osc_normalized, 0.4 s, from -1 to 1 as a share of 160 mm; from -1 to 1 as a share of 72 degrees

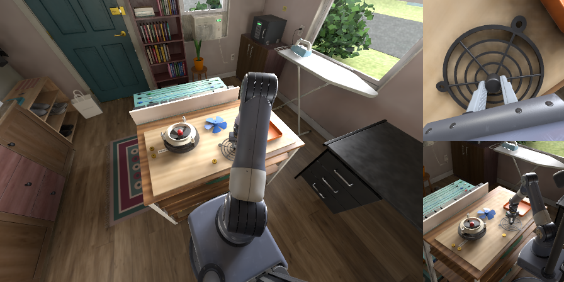R 454 -228 39, 0 1 -100, -48 -87 -1, 28. Base. Head -22 52. Camera 11 124 797, 57 -23 -79, -37 -93 0

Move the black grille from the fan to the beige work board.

[-0.001, 0.001, -0.034, 0.000, 0.000, 0.000, 0.59, 0.000, 0.000, 0.000, 0.000, 0.000]
